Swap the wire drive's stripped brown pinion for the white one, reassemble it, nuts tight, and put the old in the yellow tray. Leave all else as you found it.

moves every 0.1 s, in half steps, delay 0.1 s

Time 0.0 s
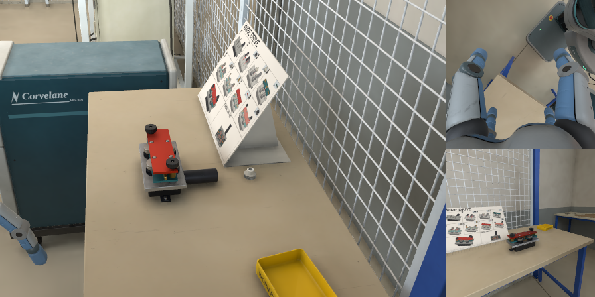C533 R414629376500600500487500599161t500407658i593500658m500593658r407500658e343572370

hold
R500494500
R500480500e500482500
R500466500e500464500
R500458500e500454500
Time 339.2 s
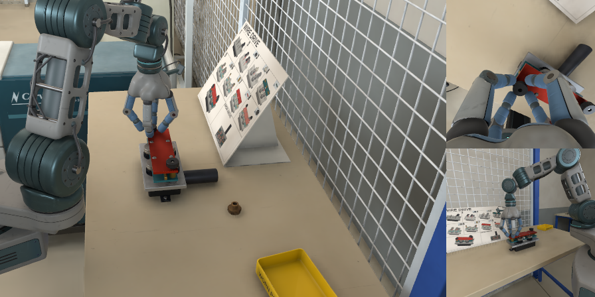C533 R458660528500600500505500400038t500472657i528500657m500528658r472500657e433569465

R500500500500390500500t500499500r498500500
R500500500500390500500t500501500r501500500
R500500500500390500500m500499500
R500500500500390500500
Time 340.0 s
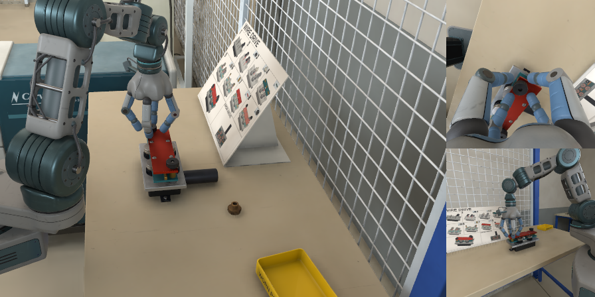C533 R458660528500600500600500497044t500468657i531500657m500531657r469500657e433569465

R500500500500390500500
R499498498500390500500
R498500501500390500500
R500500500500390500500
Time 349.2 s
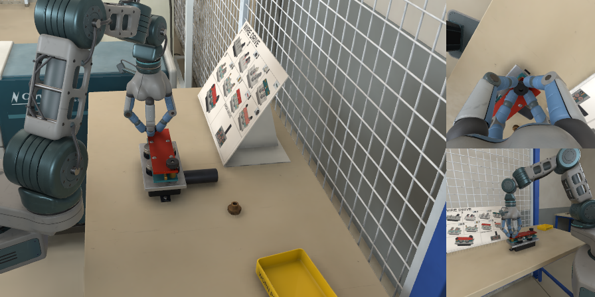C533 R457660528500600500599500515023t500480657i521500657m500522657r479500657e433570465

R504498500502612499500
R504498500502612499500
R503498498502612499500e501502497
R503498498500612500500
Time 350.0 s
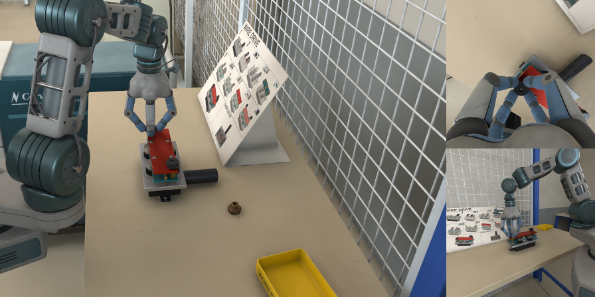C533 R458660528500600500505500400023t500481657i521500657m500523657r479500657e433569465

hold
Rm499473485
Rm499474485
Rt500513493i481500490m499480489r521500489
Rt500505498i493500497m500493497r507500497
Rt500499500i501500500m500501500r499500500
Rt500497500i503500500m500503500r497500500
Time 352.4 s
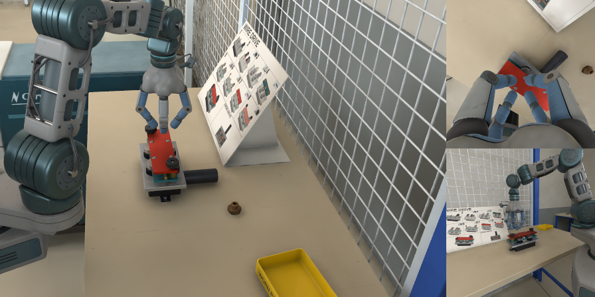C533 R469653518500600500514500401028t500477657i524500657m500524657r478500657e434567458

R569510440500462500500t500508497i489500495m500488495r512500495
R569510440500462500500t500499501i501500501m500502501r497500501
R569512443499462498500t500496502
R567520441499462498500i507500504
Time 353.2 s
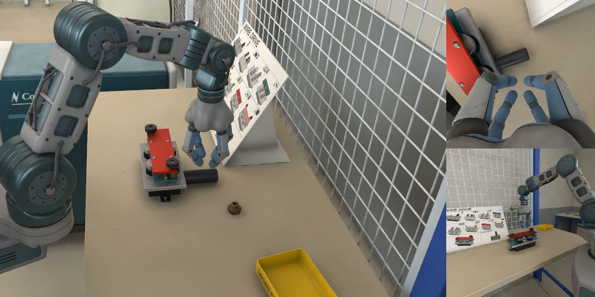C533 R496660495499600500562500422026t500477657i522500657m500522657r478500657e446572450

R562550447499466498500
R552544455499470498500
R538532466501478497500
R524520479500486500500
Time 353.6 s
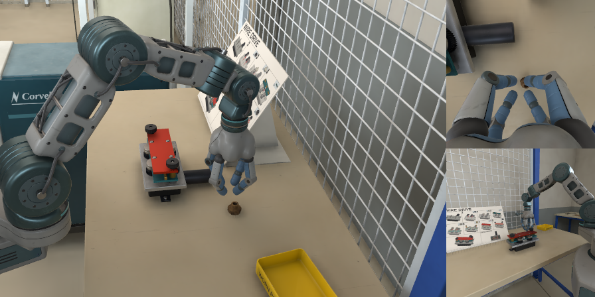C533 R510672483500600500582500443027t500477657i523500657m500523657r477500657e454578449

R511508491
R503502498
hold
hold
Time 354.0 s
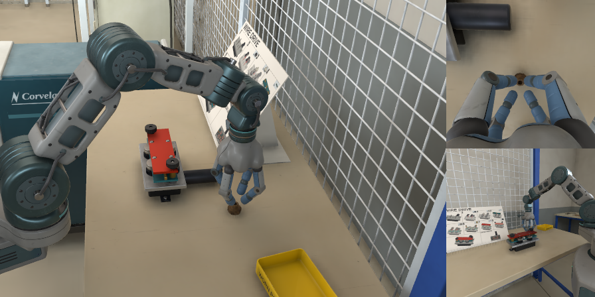C533 R514675480499600500586501448027t500477657i523500657m500523657r477500657e457579448

hold
hold
hold
R500510500e500508496
R500522500
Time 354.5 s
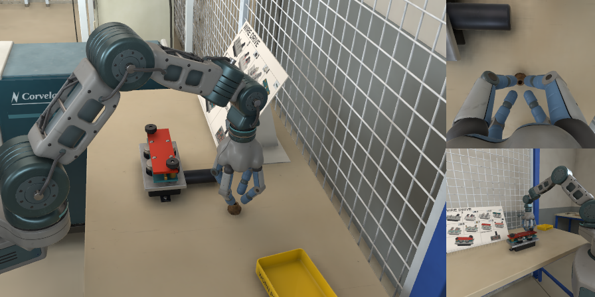C533 R514675480500600500585500448027t500477657i523500657m500523657r477500657e457579448

R500528500
R500528500
R500520500
R499512498
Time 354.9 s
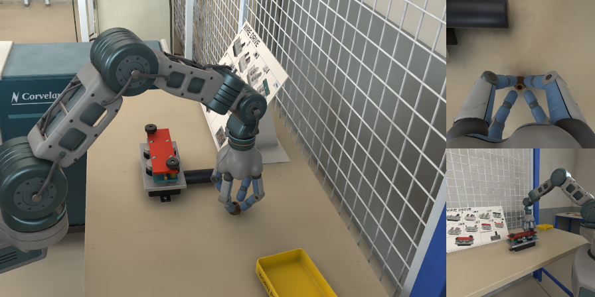C533 R514680480499600500585500448027t500477657i523500657m500523657r477500657e458582448

hold
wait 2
Rt500505500i495500500m500496500r504500500
hold
Rt500505500i495500500m500496500r504500500
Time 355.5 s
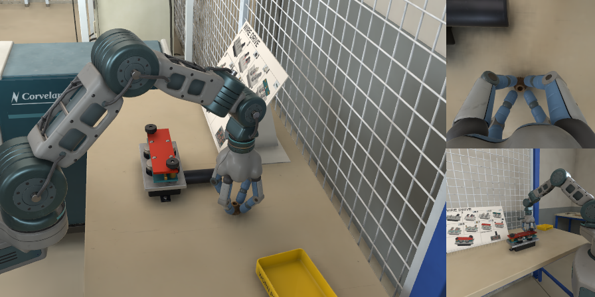C533 R514682479500600500585500448025t500478657i522500657m500522657r478500657e459582448

Rt500505500i495500500m500496500r504500500
Rt500505500i495500500m500496500r504500500
Rt500505500i495500500m500496500r504500500
Rt500501499i498500499m500499499r501500499
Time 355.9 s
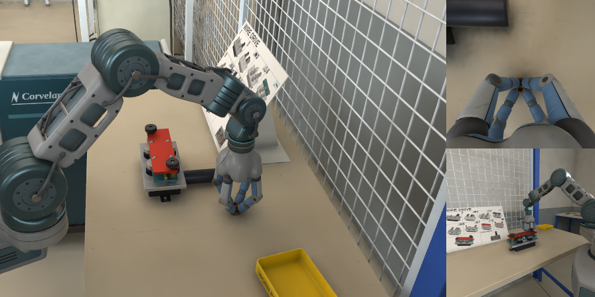C533 R514682479500600500585500448015t500484658i516500658m500518658r482500657e459582448

Rt500504498i494500497m500494497r506500497
Rt500507496i489500494m500489494r510500495
Rt500508496i488500493m500487494r512500494
R500494500m500488494
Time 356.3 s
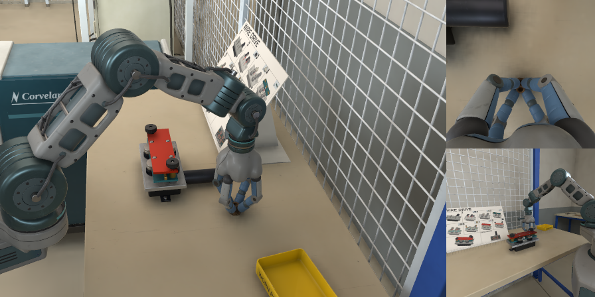C533 R514682479500600500585500448013t500485657i515500658m500517657r483500657e459582448

R500484500
R502476499
R503470493500498500500
R510472478
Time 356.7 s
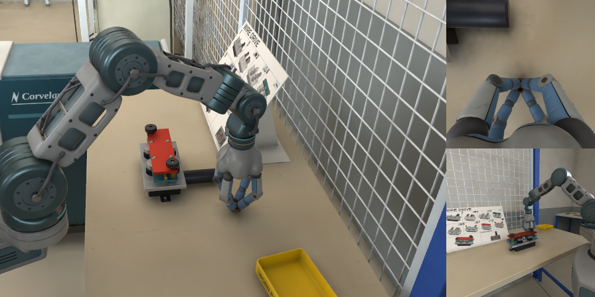C533 R514679479500600500585500448012t500486657i515500657m500516657r484500657e458581448

R519482458500498500500
R530490438500496500500
R538490419500494500500
R543486407500494500500
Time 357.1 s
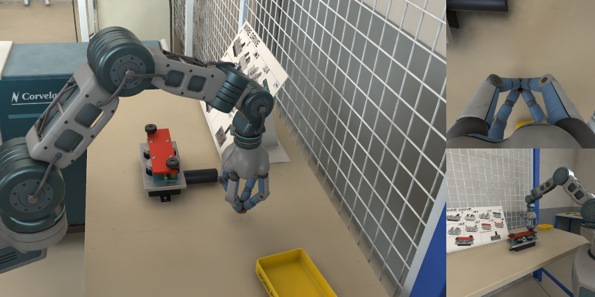C533 R518675471500600500587500450012t500486657i515500657m500516657r484500657e458580444

R546486401500494500500
R546488401500494500500e519518454
R546488401500494500500e521522453
R546488401499494498500
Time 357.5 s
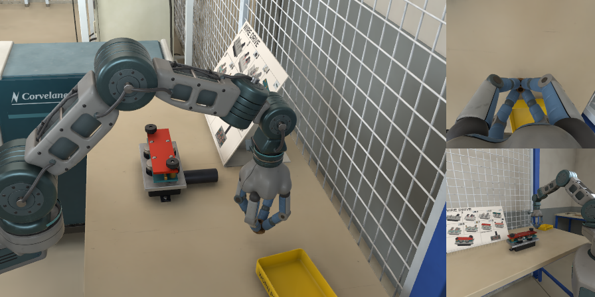C533 R527672451500600500589500454012t500486657i515500657m500516657r484500657e461582434

R546492401499492498500
R544496409
R539498416500494500500
R531498435
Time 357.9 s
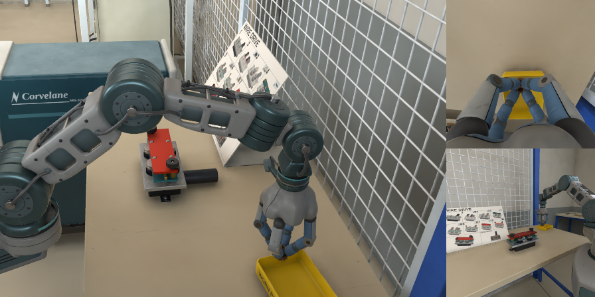C533 R537670431500600500591500458012t500486657i515500657m500516657r484500657e467587425

R520498456
R512498477497498499500
hold
hold
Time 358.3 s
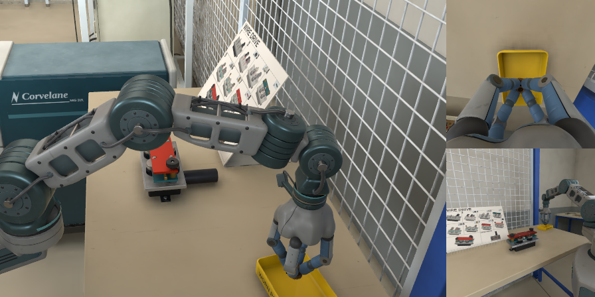C533 R541670420500600500592500460012t500486657i515500657m500516657r484500657e471591422

hold
hold
R500500500
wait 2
R501512497
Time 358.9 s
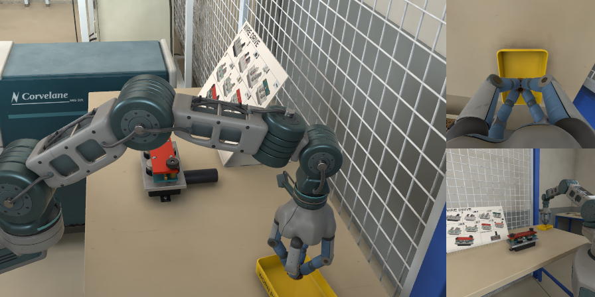C533 R542670420500600500592500461012t500486657i515500657m500516657r484500657e471591422

R501522495
R500532496
R501534497
R500534500
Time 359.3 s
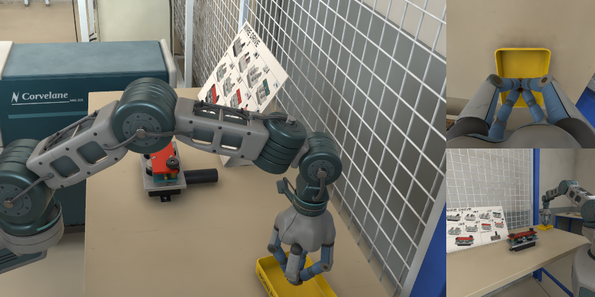C533 R542674419500600500592500461012t500486657i515500657m500516657r484500657e471593422

R500530500
R498520501
R500512500e499510494
R500508500
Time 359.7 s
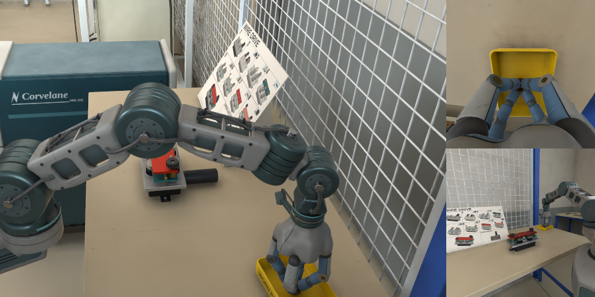C533 R542680419500600500592500461012t500486657i515500657m500516657r484500657e473594421

R499508498
hold
Ri490500495
R500504500
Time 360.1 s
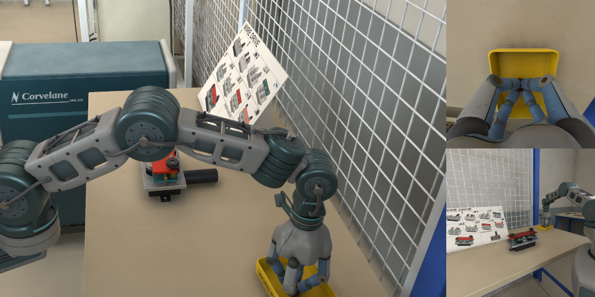C533 R542681419500600500592500461013t500485657i516500657m500517657r483500657e472596421

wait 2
Rt500504498i495500497m500494497r506500497
Rt500501500i501500500m500501500r501500500
Rt500498500i502500500m500502500r498500500
Rt500496500i504500500m500504500r496500500
Rt500492500i506500500m500506500r493500500
Rt500491500i507500500m500507500r492500500
Rt500492500i504500500m500505500r493500500
Rt500498500m500501500r498500500
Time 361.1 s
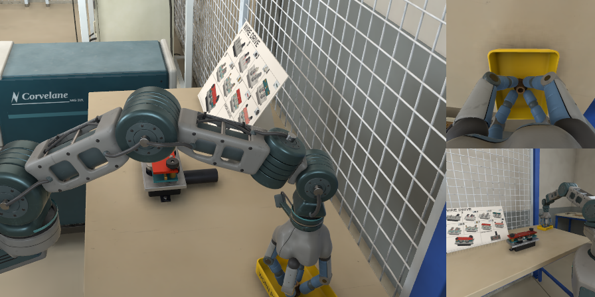C533 R542681419500600500592500461026t500478657i521500657m500523657r477500657e473596421

R500492500m500499500r502500500
R500478500t500502500
R500460500
R500444500
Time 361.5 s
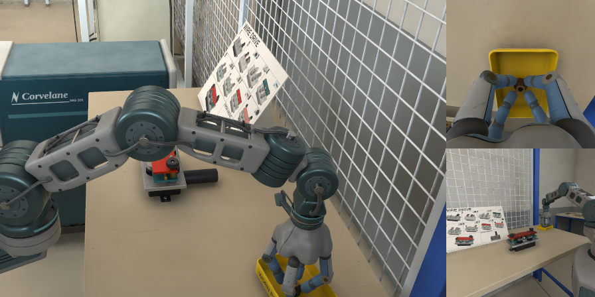C533 R542680419500600500592500461029t500476657i523500657m500524657r476500657e472595421

R492432502
R480426505
R458428508
R436434510
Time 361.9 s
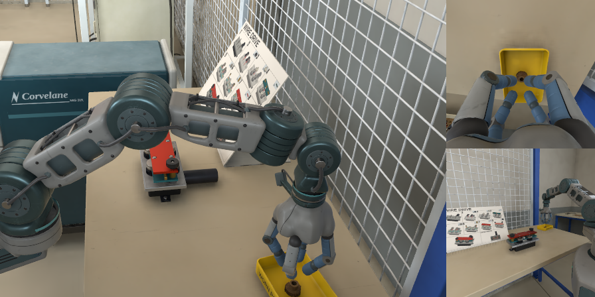C533 R540666420500600500592500461028t500477657i523500657m500523657r477500657e469589421

R424442513
R424446513
R439458511
R457470507
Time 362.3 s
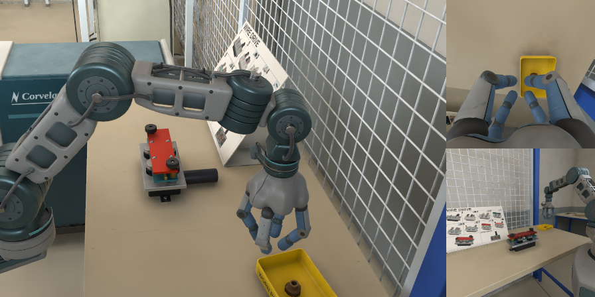C533 R526653422501600499592499461028t500477657i523500657m500523657r477500657e454577420

R475484505
hold
hold
hold
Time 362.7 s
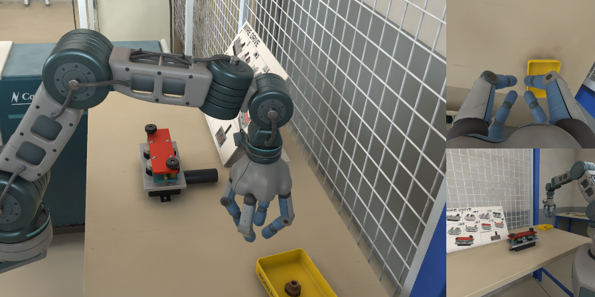C533 R520649423500600500592499461028t500477657i523500657m500523657r477500657e448573420

hold
hold
hold
hold
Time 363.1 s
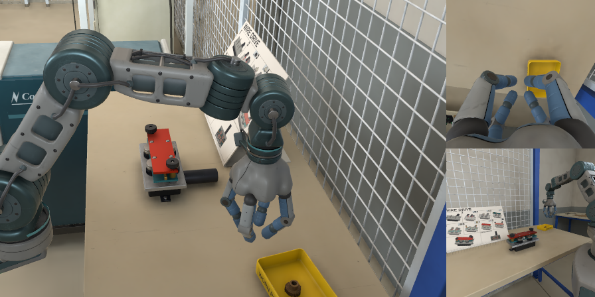C533 R520649423500600500592500461028t500477657i523500657m500523657r477500657e448573420

hold
hold
hold
hold
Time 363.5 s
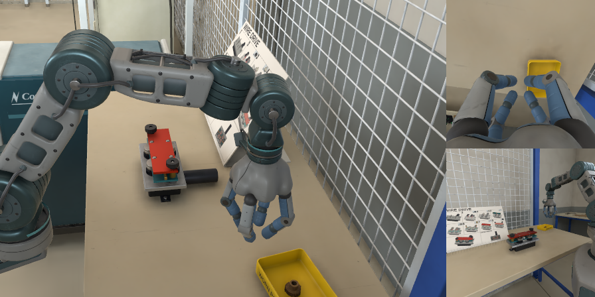C533 R520649423500600500592500461028t500477657i523500657m500523657r477500657e448573420

done
